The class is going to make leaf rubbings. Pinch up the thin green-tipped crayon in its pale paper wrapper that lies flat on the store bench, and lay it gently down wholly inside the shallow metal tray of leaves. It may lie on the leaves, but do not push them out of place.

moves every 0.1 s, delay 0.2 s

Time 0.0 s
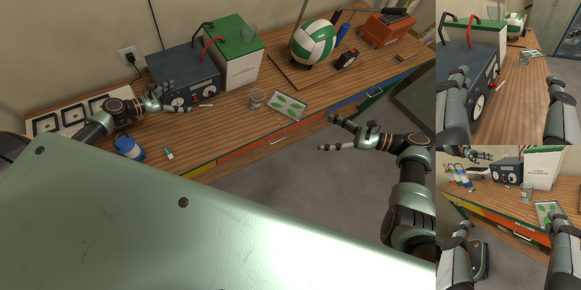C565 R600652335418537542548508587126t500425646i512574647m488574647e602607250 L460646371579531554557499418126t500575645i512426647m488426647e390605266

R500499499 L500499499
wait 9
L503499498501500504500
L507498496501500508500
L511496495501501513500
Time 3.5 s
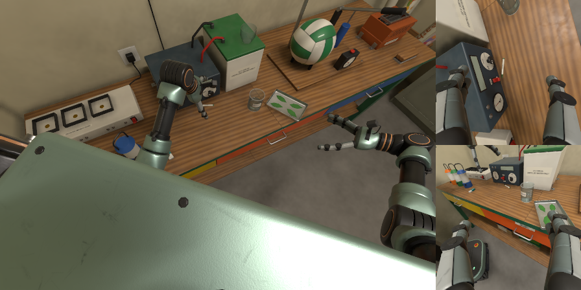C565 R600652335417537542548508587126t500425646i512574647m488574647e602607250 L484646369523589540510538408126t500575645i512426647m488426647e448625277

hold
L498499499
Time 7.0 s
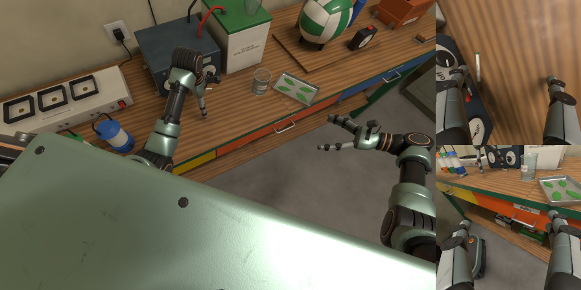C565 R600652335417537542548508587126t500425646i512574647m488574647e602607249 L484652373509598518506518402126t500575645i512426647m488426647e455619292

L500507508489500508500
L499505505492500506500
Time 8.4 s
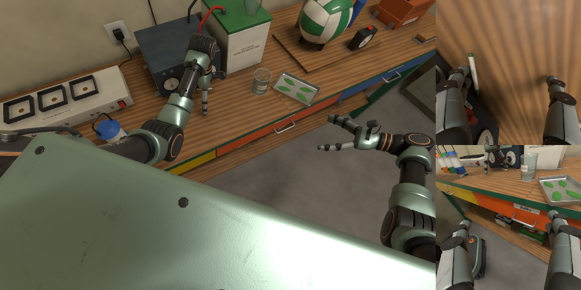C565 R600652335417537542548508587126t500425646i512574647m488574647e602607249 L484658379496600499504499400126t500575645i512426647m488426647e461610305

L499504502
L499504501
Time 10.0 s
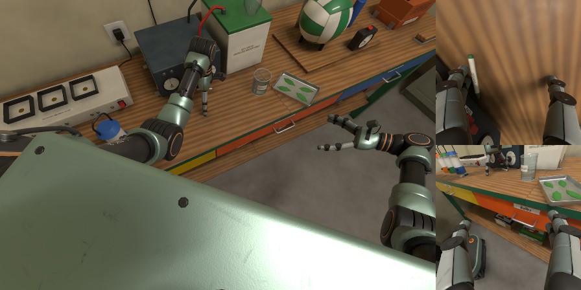C565 R600652335417537542548508587126t500425646i512574647m488574647e602607249 L484660379496600499504499400126t500575645i512425646m488426646e460611304

L500499485
L500499484
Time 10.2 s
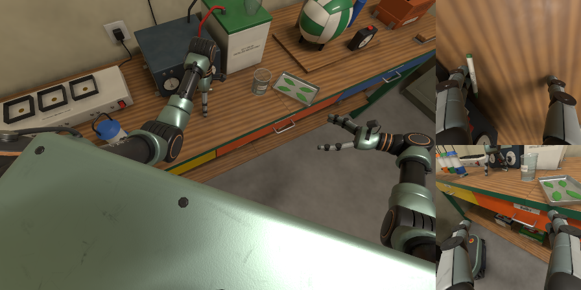C565 R600652335417537542548508587126t500425646i512574647m488574647e602607249 L484660377496600499505499400126t500575645i512425647m488426646e460612302

L500500484
L500499483
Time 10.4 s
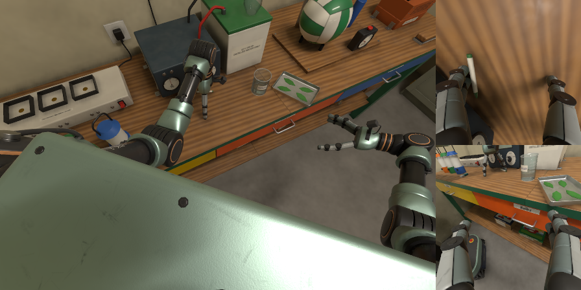C565 R600652335417537542548508587126t500425646i512574647m488574647e602607249 L484660374496600499505499400126t500575645i512426647m488426646e460614299

L500499484
L499499486
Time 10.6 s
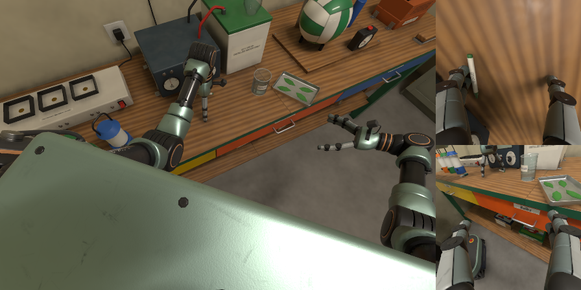C565 R600652335417537542548508587126t500425646i512574647m488574647e602607249 L484660371496600499505499400126t500575645i512426646m488426646e461615296

L499499488
L500500490
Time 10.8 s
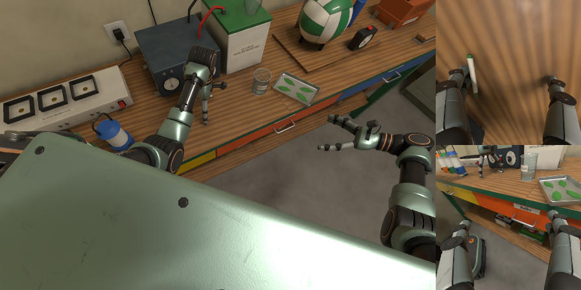C565 R600652335417537542548508587126t500425646i512574647m488574647e602607249 L484660368496600499505499400126t500575645i512426646m488426646e461617294

L500500493
L500499495
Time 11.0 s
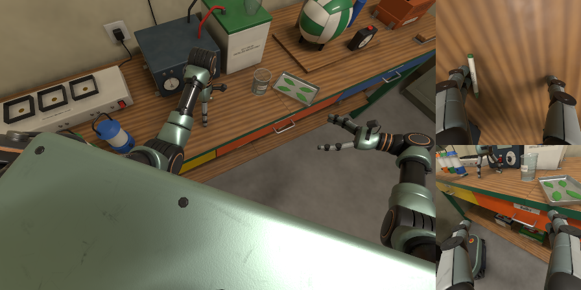C565 R600652335417537542548508587126t500425646i512574647m488574647e602607249 L484660366496600499505499400126t500575645i512426646m488426646e461618292

hold
L499496499
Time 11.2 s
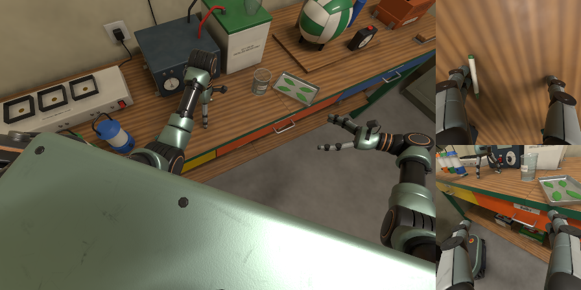C565 R600652335417537542548508587126t500425646i512574647m488574647e602607249 L485660364496600499505499400126t500575645i512426646m488426646e461618291

L498492501
L498487503
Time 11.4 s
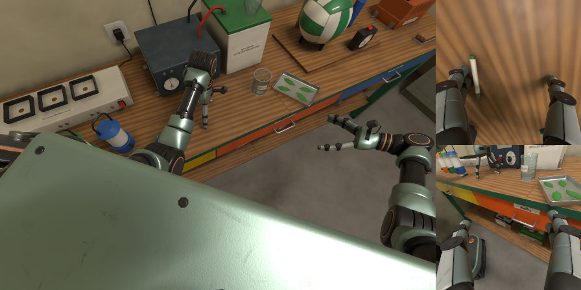C565 R600652335417537542548508587126t500425646i512574647m488574647e602607249 L485660364496600498505499400126t500575645i512426646m488426646e461618291

L499485504
L499489502
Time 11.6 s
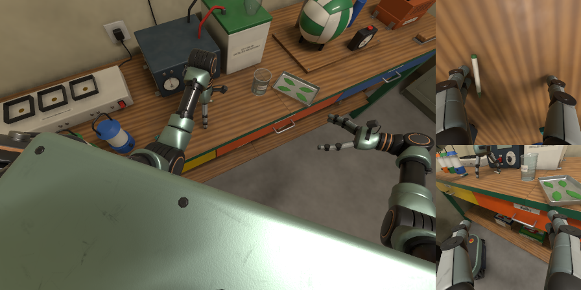C565 R600652335417537542548508587126t500425646i512574647m488574647e602607249 L484658364496600498505498400126t500575645i512426646m488426646e461617292

hold
hold
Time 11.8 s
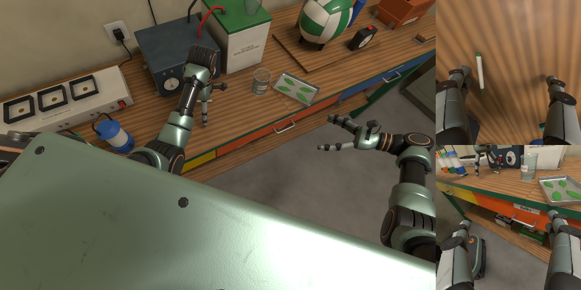C565 R600652335417537542548508587126t500425646i512574647m488574647e602607249 L485655365496600498505499400126t500575645i512426646m488426646e462617293

hold
L500500500t500491500i500509500m500509500
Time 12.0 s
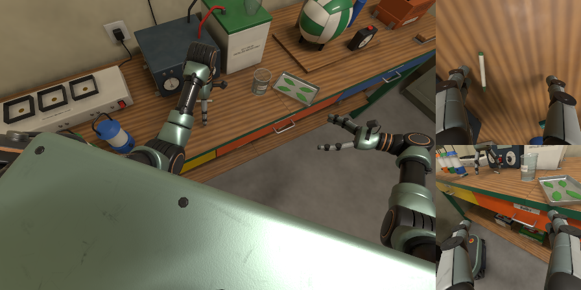C565 R600652335417537542548508587126t500425646i512574647m488574647e602607249 L484655365496600498505499400126t500575645i512426646m488426646e461617293

L500499501t500488500i500512500m500512500
L500499502501500499500t500489500i500511500m500511500
L500499503t500492500i500511500m500511500
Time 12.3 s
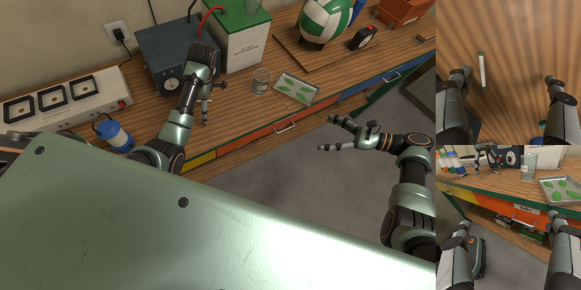C565 R600652335417537542548508587126t500425646i512574647m488574647e602607249 L485655366496600498505498400116t500567646i512434647m488434647e462617294

L500499503501501499500t500493500i500511500m500511500
L501499504t500494500i500511500m500511500
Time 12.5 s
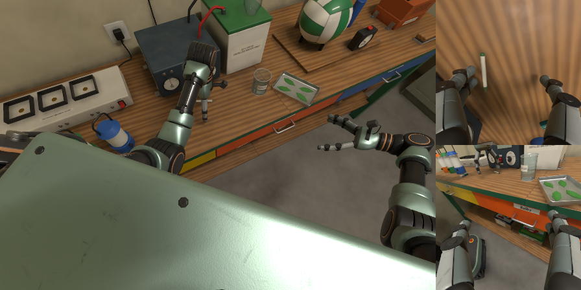C565 R600652335417537542548508587126t500425646i512574647m488574647e602607249 L485655367497600499505499400102t500561646i512442647m488442647e461617294

L501499505501501500500t500494500i500511500m500511500
L501499506501500500500t500493499i500512495m500511496
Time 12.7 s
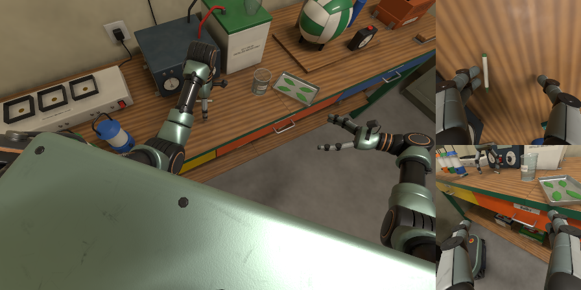C565 R600652335417537542548508587126t500425646i512574647m488574647e602607249 L485655367497600500504500400093t500558646i512448647m488447647e461616294

L502499507502500499500t500493499i500512491m500511492
L502499507t500492500i500513485m500513486
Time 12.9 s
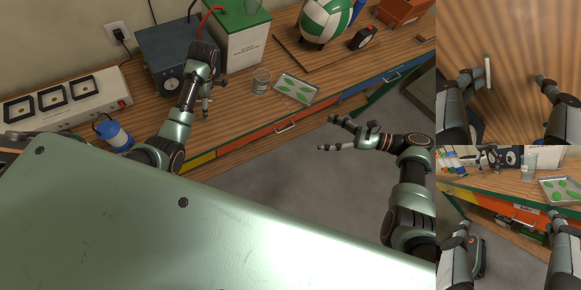C565 R600652335417537542548508587126t500425646i512574647m488574647e602607249 L485655369497600500504500400082t500554646i512455646m488454646e462616295

L501499507502501499500t500491496i500511488m500512487
L501499507t500491493i500511493m500511492
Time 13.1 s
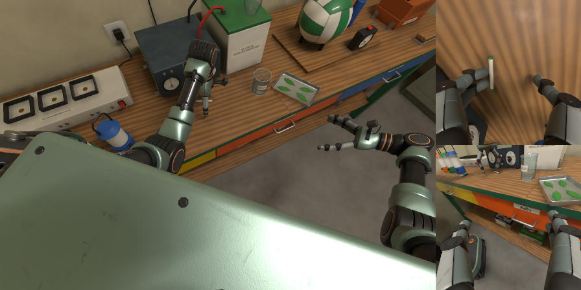C565 R600652335417537542548508587126t500425646i512574647m488574647e602607249 L486655370498600501504501400069t500549645i512464638m488463639e462615296

L501499508502500499500t500491490i500510498m500510497
L502499508502500499500t500488487i500506499m500506499
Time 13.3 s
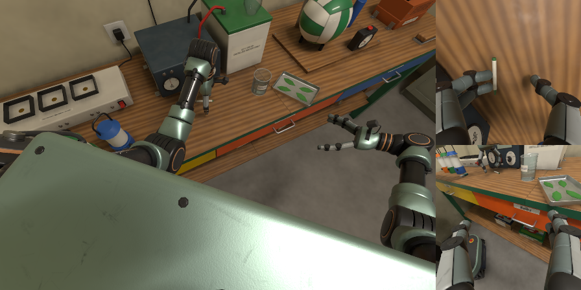C565 R600652335417537542548508587126t500425646i512574647m488574647e602607249 L486655372498600502503502400055t500543642i512471631m488470631e462615297

L502499507t500489491i500505500m500505500
L502499507501501500500t500491495i500505500m500505500
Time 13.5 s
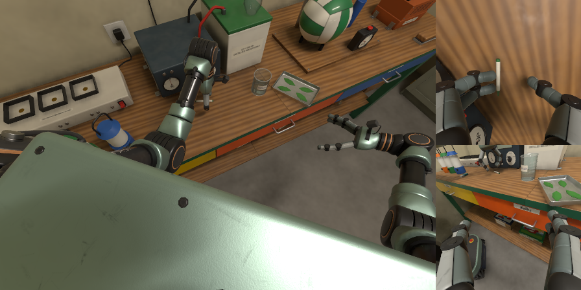C565 R600652335417537542548508587126t500425646i512574647m488574647e602607249 L487655374499600504503504400043t500536635i512476631m488475631e462614298

L501499507502501499500t500494499m500505500
L501499507t500495500
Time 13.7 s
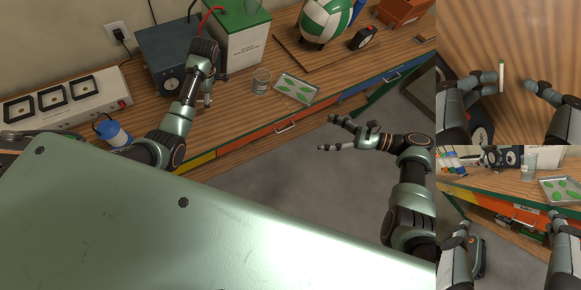C565 R600652335417537542548508587126t500425646i512574647m488574647e602607249 L487655375499600504503504400034t500529630i512478631m488478631e462613299

L501500505t500493500
L501501505501500500500t500494498i500502499m500502499
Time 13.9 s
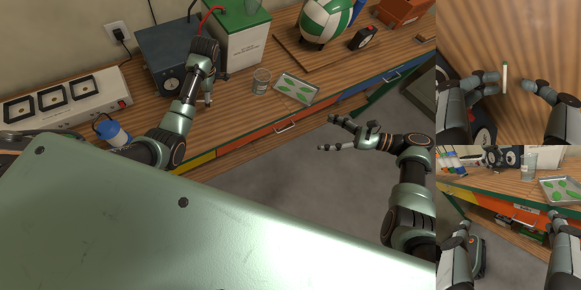C565 R600652335417537542548508587126t500425646i512574647m488574647e602607249 L488655377500600505502505400027t500525630i512481631m488481631e462613300

L500504504t500498500i500501500m500501500
L500505503501500499500t500498499i500503499m500503499
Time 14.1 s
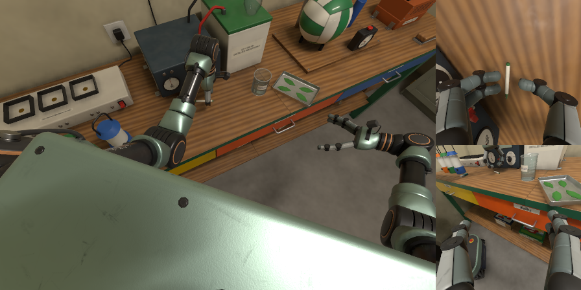C565 R600652335417537542548508587126t500425646i512574647m488574647e602607249 L488655378500600506502506400023t500522629i512481631m488481631e463612301

L500507502501500499500t500494498i500505498m500506498
L500507501t500499500i500499500m500499500
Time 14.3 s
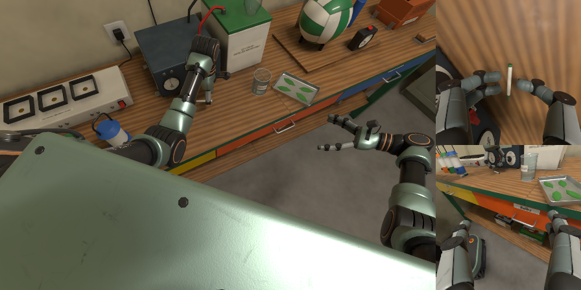C565 R600652335417537542548508587126t500425646i512574647m488574647e602607249 L488657379500600506502506400021t500520629i512483630m488483630e462612301

L499506500t500501501m500497501
L499504499
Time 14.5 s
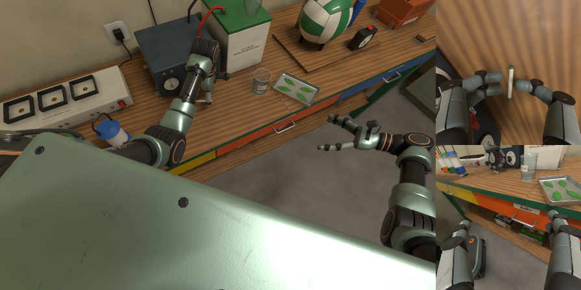C565 R600652335417537542548508587126t500425646i512574647m488574647e602607249 L489658379500600507502507400016t500518628i512484629m488485629e462612301

L499502499i500498501
hold
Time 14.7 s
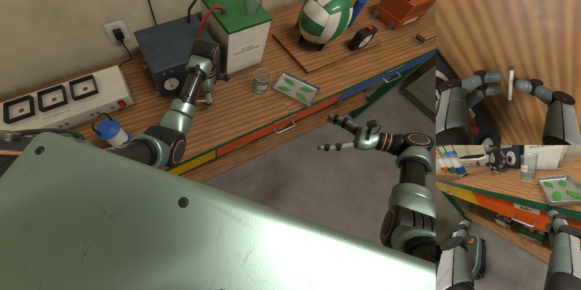C565 R600652335417537542548508587126t500425646i512574647m488574647e602607249 L488659379500600507502507400021t500520629i512482630m488482630e462612301

hold
hold
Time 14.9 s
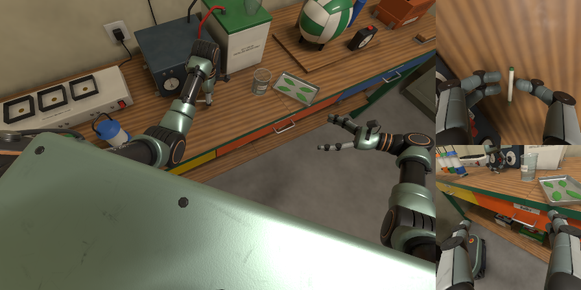C565 R600652335417537542548508587126t500425646i512574647m488574647e602607249 L489659379500600507502507400022t500520629i512481631m488481631e462612301

L500500499
L500502498
L500504497
L500505497500500501500
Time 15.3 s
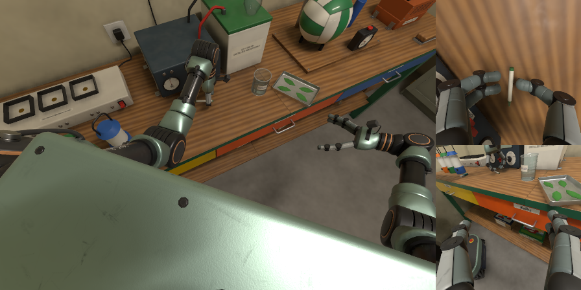C565 R600652335417537542548508587126t500425646i512574647m488574647e602607249 L489660379500600507502507400022t500520629i512481631m488481631e462613301

L500505498
L500504499
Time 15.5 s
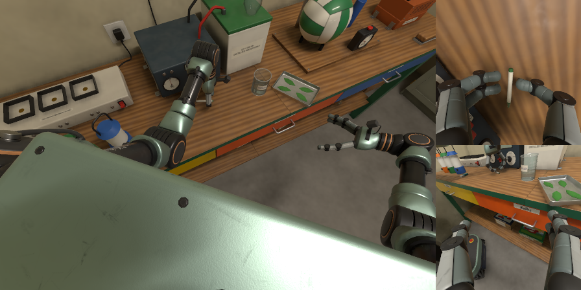C565 R600652335417537542548508587126t500425646i512574647m488574647e602607249 L489661379500600507502507400022t500520629i512481631m488481631e462613300

L499504499
L499505499
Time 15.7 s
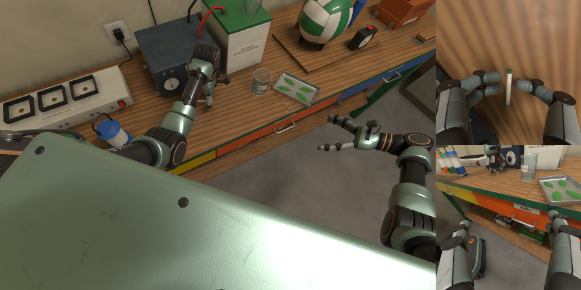C565 R600652335417537542548508587126t500425646i512574647m488574647e602607249 L489662379499600507502507400022t500520629i512481631m488481631e463613300

L499505499
L499504499
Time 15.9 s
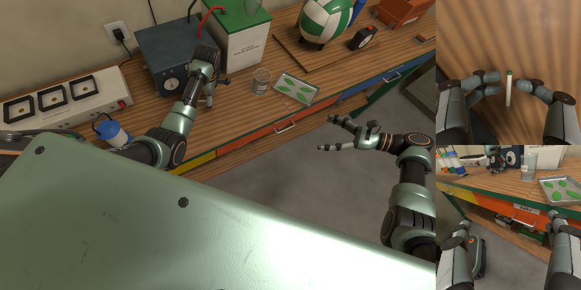C565 R600652335417537542548508587126t500425646i512574647m488574647e602607249 L489663379499600507502507400022t500520629i512481631m488481631e463613300

L499504500
L499499500
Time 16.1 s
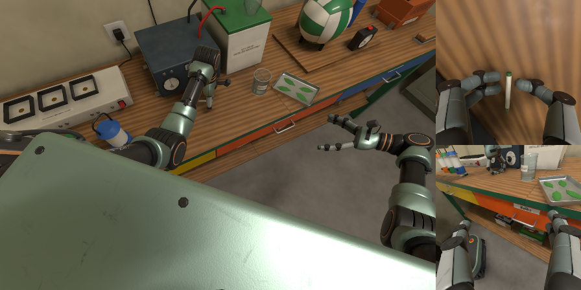C565 R600652335417537542548508587126t500425646i512574647m488574647e602607249 L489664379499600507502507400022t500520629i512481631m488481631e463613300

L499498500
Lt500501502
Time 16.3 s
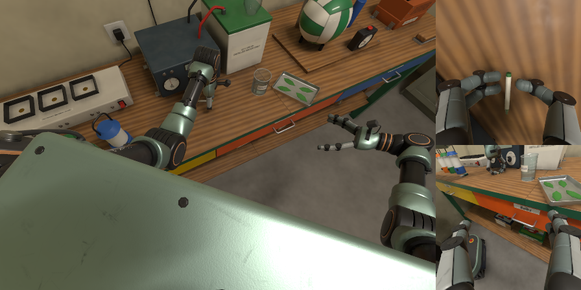C565 R600652335417537542548508587126t500425646i512574647m488574647e602607250 L489664379499600507502507400022t500520628i512481631m488481631e463613300

Lt500500501
hold
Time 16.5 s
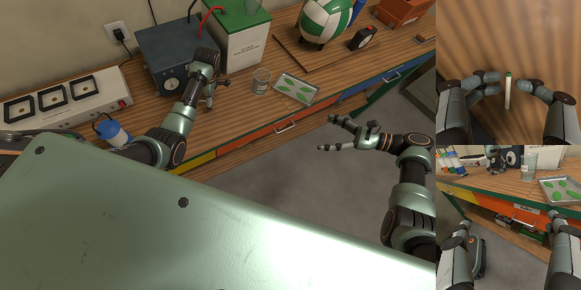C565 R600652335417537542548508587126t500425646i512574647m488574647e602607249 L489664379499600507502507400022t500520629i512481631m488481631e463613300

hold
Lt500495500i500505500m500505500
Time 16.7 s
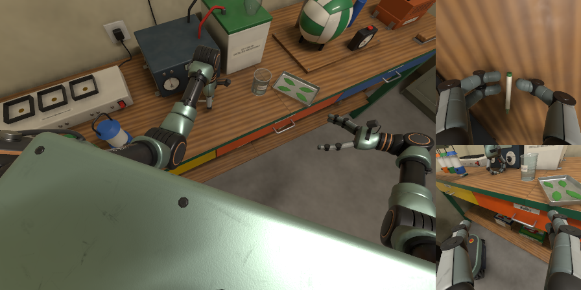C565 R600652335417537542548508587126t500425646i512574647m488574647e602607249 L489664379499600507502507400022t500520630i512481631m488481631e463613300

hold
Li500505500m500505500
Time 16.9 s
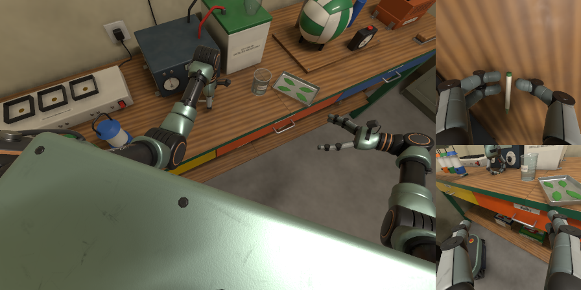C565 R600652335417537542548508587126t500425646i512574647m488574647e602607249 L489664379499600507502507400020t500519630i512482631m488482631e463613300

Lt500497500i500505500m500505500
Lt500497500i500505500m500505500
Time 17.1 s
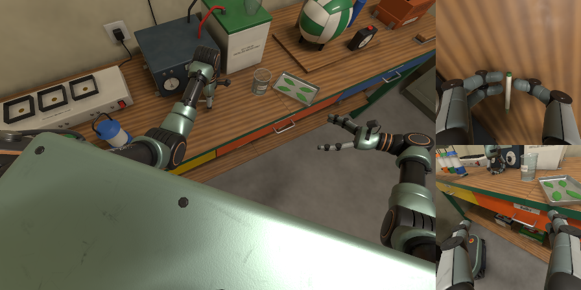C565 R600652335417537542548508587126t500425646i512574647m488574647e602607249 L489664379499600507502507400013t500515629i512485631m488486631e463613300

Lt500497500i500505500m500505500
Lt500497500i500505500m500505500
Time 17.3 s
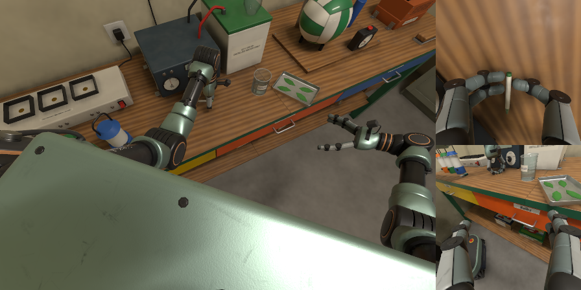C565 R600652335417537542548508587126t500425646i512574647m488574647e602607249 L489664379499600507502507400009t500514629i512488631m488488631e463613300

Lt500496500i500505500m500505500
Lt500501500i500501500m500501500
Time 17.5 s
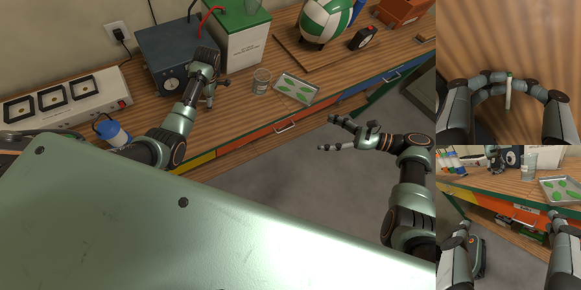C565 R600652335417537542548508587126t500425646i512574647m488574647e602607249 L489664379499600507502507400004t500512630i512491631m488491631e463613300

Lt500499498i500501498m500501498
L499501499t500498497i500502498m500502498
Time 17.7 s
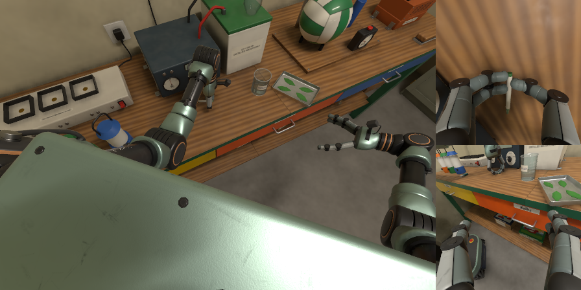C565 R600652335417537542548508587126t500425646i512574647m488574647e602607249 L489664379499600507502507400003t500512630i512492631m488492631e463613300

Lt500497498m500501499
Lt500497499m500502499
